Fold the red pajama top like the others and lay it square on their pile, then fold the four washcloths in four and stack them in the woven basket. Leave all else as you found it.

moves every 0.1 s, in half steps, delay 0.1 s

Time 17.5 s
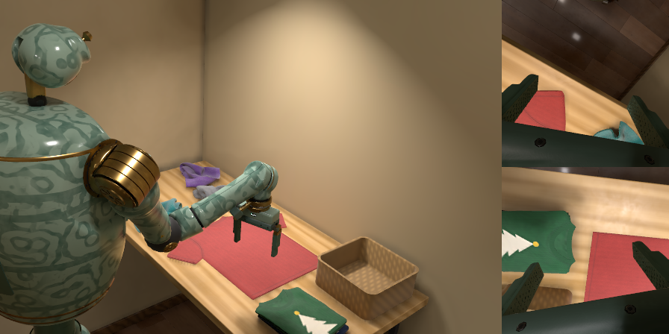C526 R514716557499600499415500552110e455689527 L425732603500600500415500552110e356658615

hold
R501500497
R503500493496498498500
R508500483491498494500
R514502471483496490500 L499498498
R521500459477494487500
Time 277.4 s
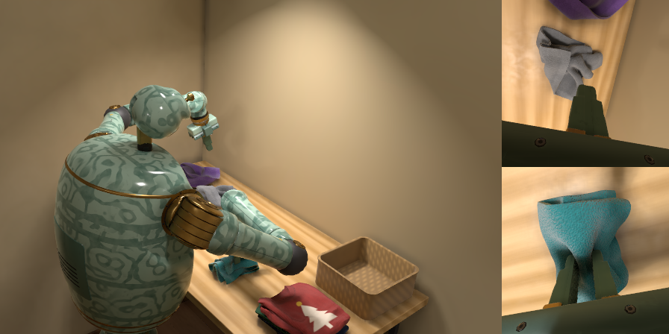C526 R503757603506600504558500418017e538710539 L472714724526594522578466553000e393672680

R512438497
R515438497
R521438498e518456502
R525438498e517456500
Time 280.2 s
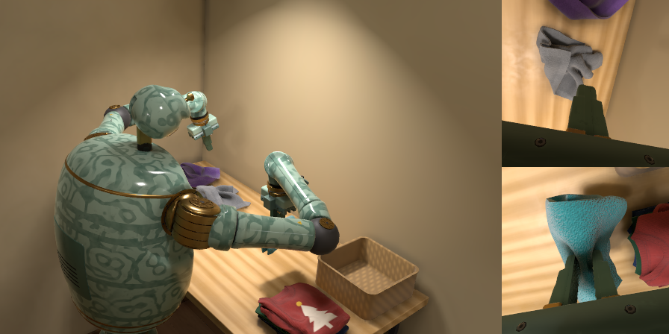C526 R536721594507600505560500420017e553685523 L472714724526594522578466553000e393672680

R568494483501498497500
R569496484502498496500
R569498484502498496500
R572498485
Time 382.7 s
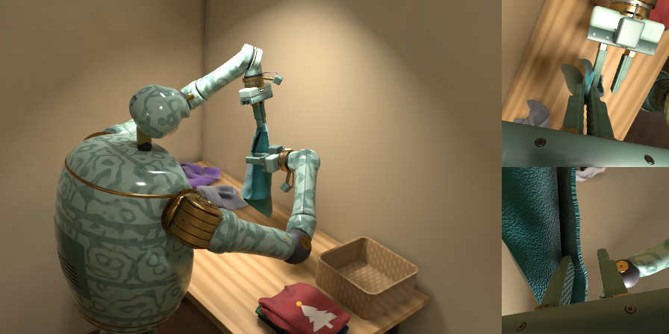C526 R510684639425526561437500423030e539704542 L517659646524596483438502421006e448651661

hold
hold
hold
hold
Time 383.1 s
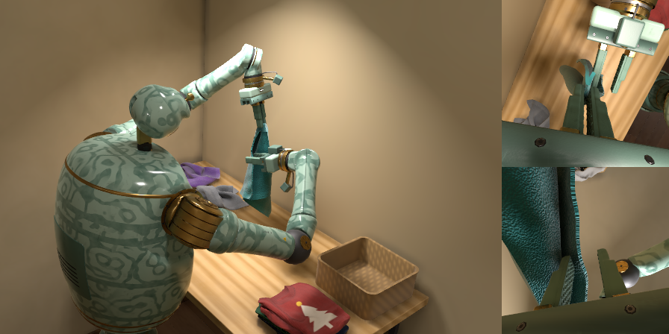C526 R510684639425526561437500423030e539704542 L517659646524596483438502421006e448651661

hold
hold
hold
hold
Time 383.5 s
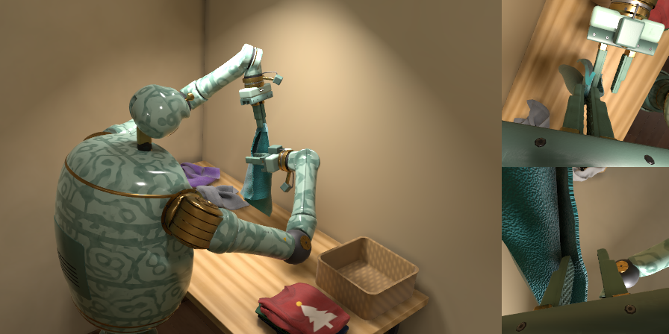C526 R510684639425526561437500423030e539704542 L517659646524596483438502421006e448651661

hold
R499500498
R496510498
R493522497
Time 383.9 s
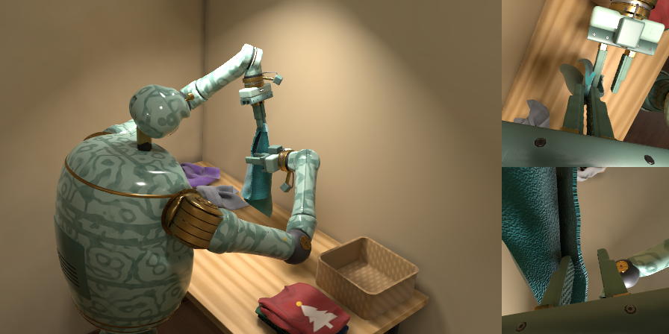C526 R510684639425526561437500423030e539704542 L517659646524596483438502421006e448651661

R493536497
R492546496
R491550494
R491552494
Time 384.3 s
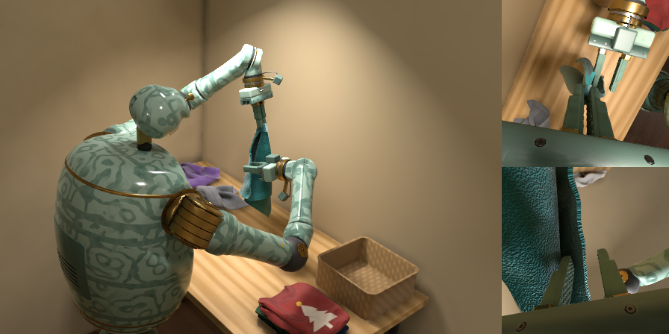C526 R509693638425526561437500422030e537709540 L517659646524596483438502421006e448651661

R490552492
R490552492
R493552493
R493548493
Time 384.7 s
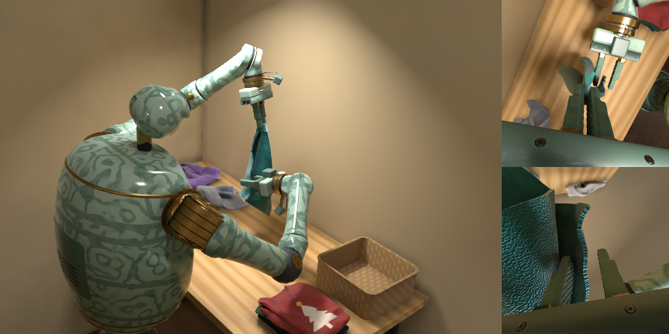C526 R507705637425526561437500422030e534716537 L517659646524596483438502421006e448651661

R493538493
R494528495
R496514498
hold
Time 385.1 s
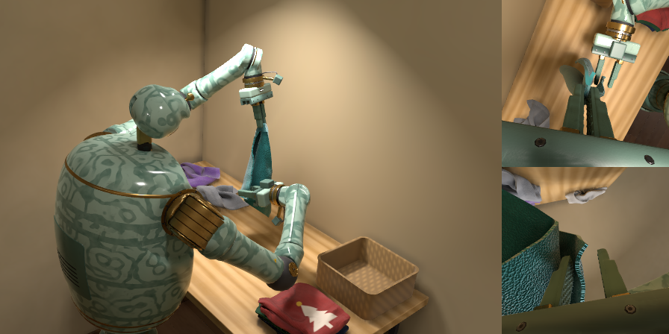C526 R506713636425526561437500422030e531721534 L517659646524596483438502421006e448651661

hold
hold
R499502498
R499508496
R499510496499502498500
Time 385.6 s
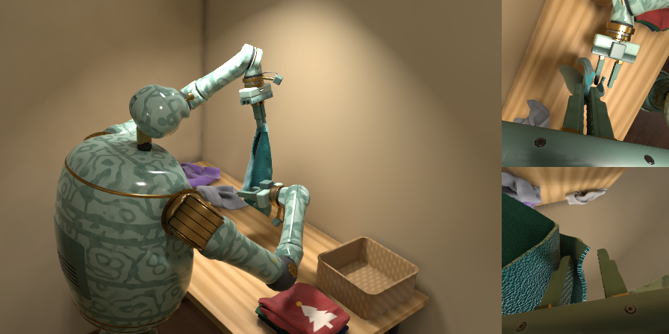C526 R506714636425526561437500422030e531721534 L517659646524596483438502421006e448651661

R499506498
R499504498
hold
hold
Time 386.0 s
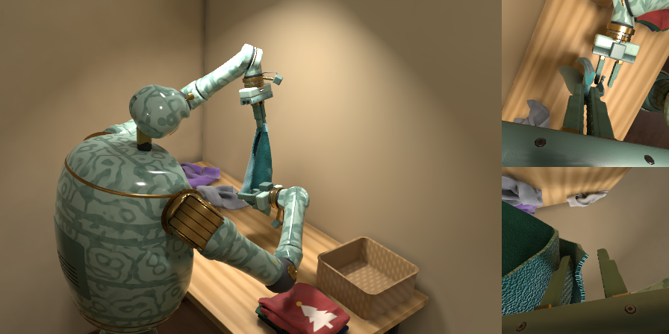C526 R506715635426527561436500423030e531722533 L517659646524596483438502421006e448651661

hold
R499498498498500501470
hold
hold
hold
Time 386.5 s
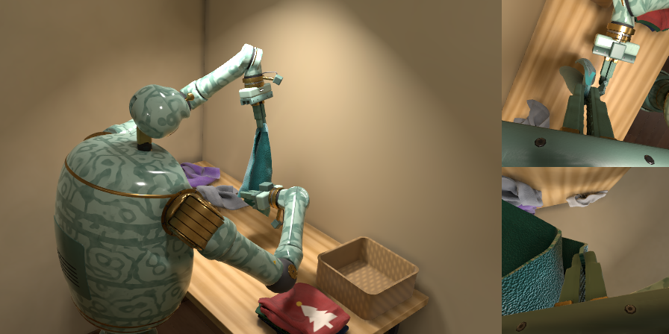C526 R506715635426527561436499423003e531722533 L517659646524596483438502421006e448651661

hold
hold
hold
hold
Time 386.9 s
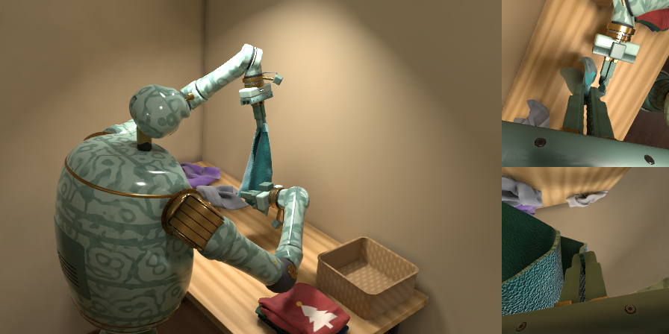C526 R506715635426527561436499423003e531722533 L517659646524596483438502421006e448651661

hold
hold
hold
hold
